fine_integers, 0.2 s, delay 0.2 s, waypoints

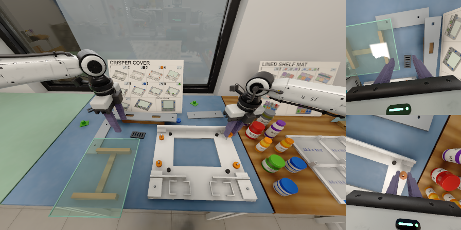R 476 -257 56, 0 0 -100, 18 -98 0, 25. L 480 240 112, 0 0 -100, 100 1 0, 60. Base. Camera 151 2 497, 71 2 -71, 2 -100 0
47631,-25731,5638,-31277,-2814,-80,2477,47995,23957,11178,-22066,-22292,7,6026,0,0,0

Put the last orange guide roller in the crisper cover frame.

47703,-25607,4992,-31275,-2805,-70,92,48009,23899,11147,-22243,-22250,-53,6026,-37,-3,1
